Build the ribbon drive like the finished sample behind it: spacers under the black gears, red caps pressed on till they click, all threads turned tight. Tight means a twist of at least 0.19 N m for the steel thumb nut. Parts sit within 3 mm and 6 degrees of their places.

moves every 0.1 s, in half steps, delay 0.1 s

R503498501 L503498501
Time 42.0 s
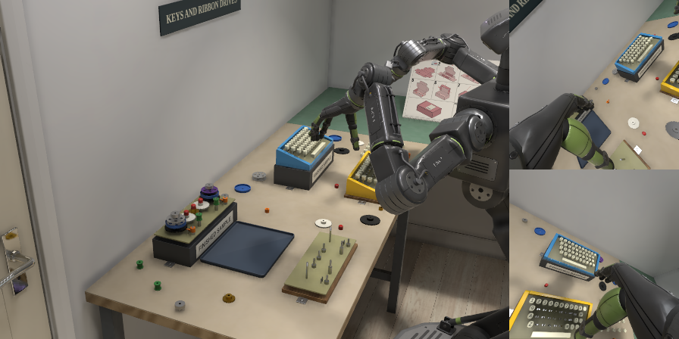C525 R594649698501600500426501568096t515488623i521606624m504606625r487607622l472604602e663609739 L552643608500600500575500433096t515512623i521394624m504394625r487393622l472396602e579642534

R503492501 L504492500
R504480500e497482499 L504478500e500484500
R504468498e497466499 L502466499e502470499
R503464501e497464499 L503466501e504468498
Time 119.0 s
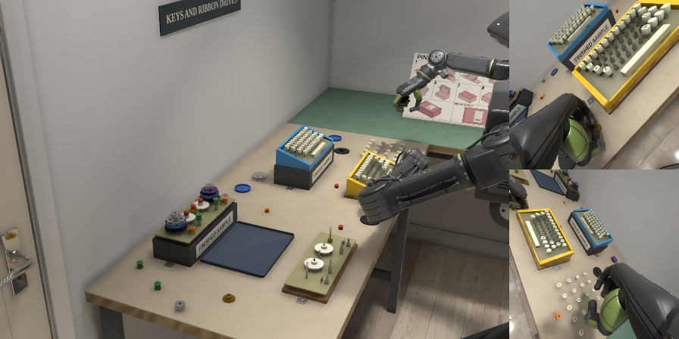C525 R638674759500600500401500488010t517529606i517565608m506543574r490540566l479539559e719626717 L597716650500600500578500438002t518468608i519445609m506456565r490458557l478459552e575667568

L491472484
L482470468
L471468453500504500500
L464466441500506500500e470472439
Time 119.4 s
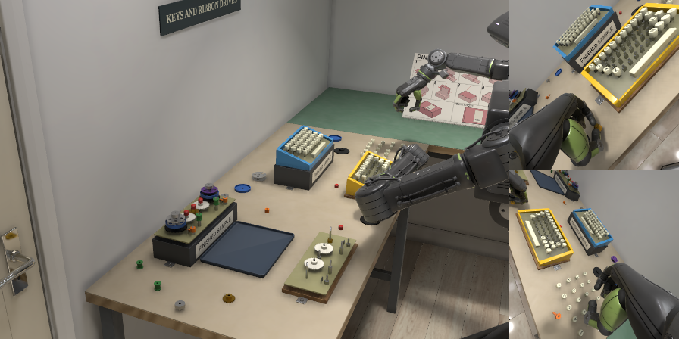C525 R638674759500600500401500488010t517529606i517565608m506543574r490540566l479539559e719626717 L594711646500600500578500437002t518468608i519445609m506456565r490458557l478459552e573665565

L455466430500506500500e469464422
L451466421500506500500e474462409
L447466416500506500500e481462395
L446468414500506500500e491460391
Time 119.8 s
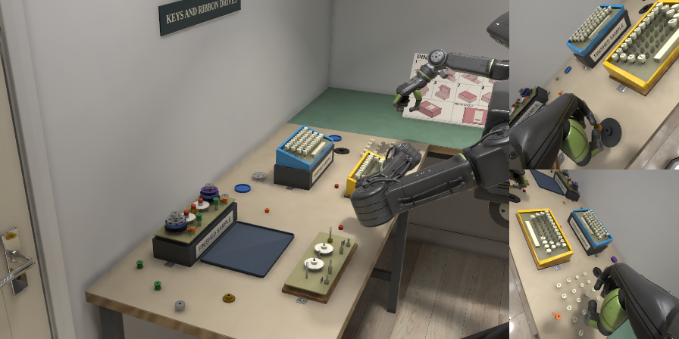C525 R638674759500600500401500488010t517529606i517565608m506543574r490540566l479539559e720626717 L584704631500600500575500434002t518468608i519445609m506456565r490458557l478459552e567658547

L445468412502506499500e502456386
L445470412502506499500
L443470411499506498500
L443472413499506498500
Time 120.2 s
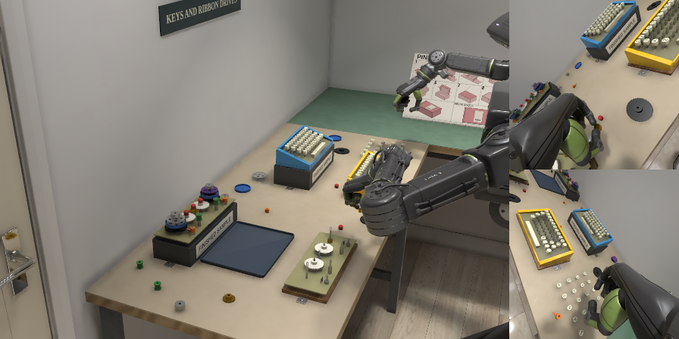C525 R638674759500600500401500488010t517529606i517565608m506543574r490540566l479539559e719626717 L571698612500600501572501430002t518468608i519445609m506456565r490458557l478459552e568649522

L443472413500506500500
L445474411500506500500
L443476411500506500500e553454414
L443480413502506499500e556460426
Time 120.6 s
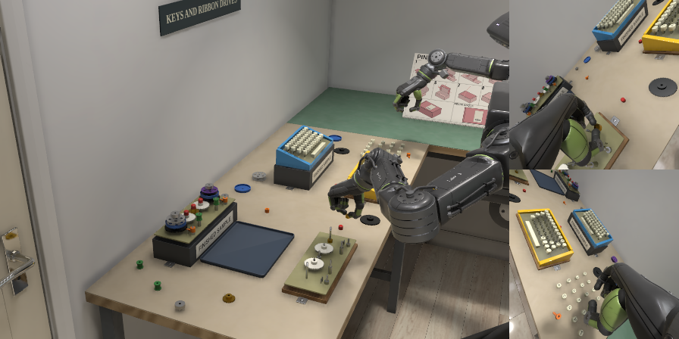C525 R638674759500600500401500488010t517529606i517565608m506543574r490540566l479539559e719626717 L559692593500600500568500427002t518468608i519445609m506456565r490458557l478459552e577640500

L442488410502506499500e557464434
L442496410500506500500
L442496410500506500500
L442498410500506500500
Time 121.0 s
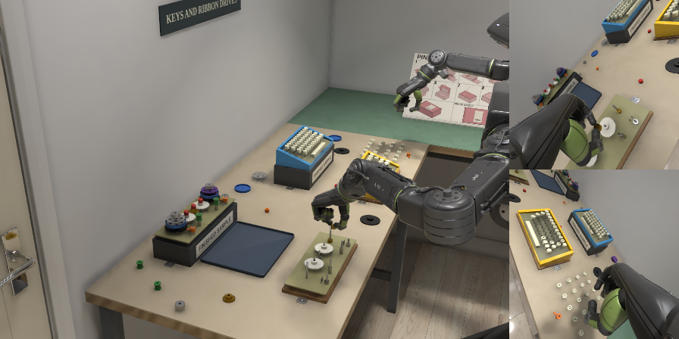C525 R638674759500600500401500488010t517529606i517565608m506543574r490540566l479539559e719626717 L546691574500600500565500424002t518468608i519445609m506456565r490458557l478459552e589632485

L443502411501506502500
L444504415501508502500
L451508425
L462514440500504500500
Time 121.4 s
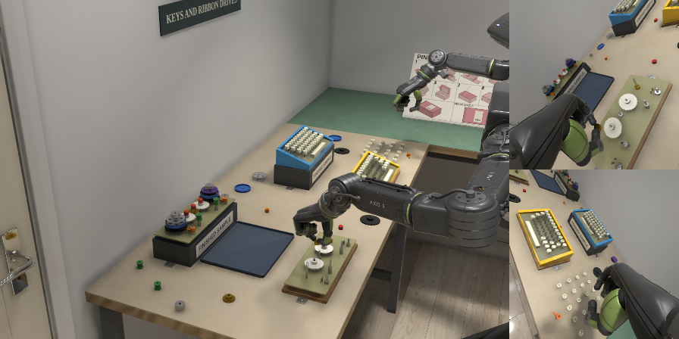C525 R638674759500600500401500488010t517529606i517565608m506543574r490540566l479539559e719626717 L534691555500600500561500421002t518468608i519445609m506456565r490458557l478459552e597630479

L476520464500504500500
L488524481
L498520494
L499510498
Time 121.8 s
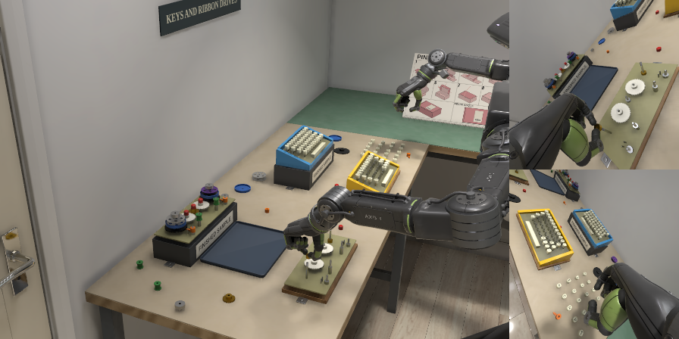C525 R638674759500600500401500488010t517529606i517565608m506543574r490540566l479539559e719626717 L529696548500600500560500420002t518468608i519445609m506456565r490458557l478459552e598630479

hold
L502500499
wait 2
Lt498497498i501507496
hold
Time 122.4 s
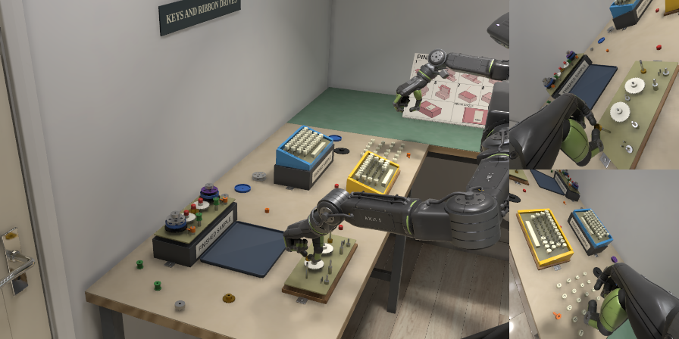C525 R638674759500600500401500488010t517529606i517565608m506543574r490540566l479539559e719626717 L529697548500600500560500420002t518468608i519445609m506456565r490458557l478459552e597630479

hold
L500502500
L498504501
L500506500
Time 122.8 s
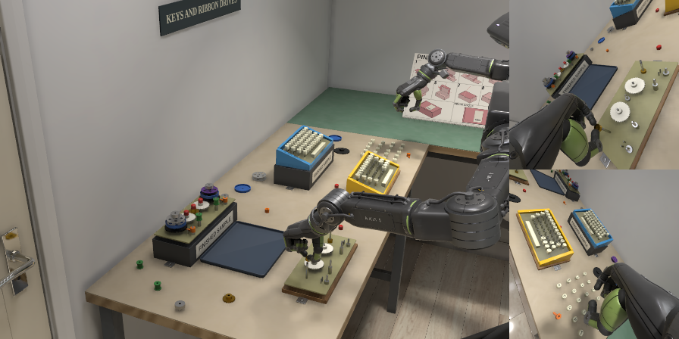C525 R638674759500600500401500488010t517529606i517565608m506543574r490540566l479539559e719626717 L529697548500600500560500420002t516468608i519446609m506456565r490458557l478459552e597630479

L500504500
L501504497
L501504497
L499504498
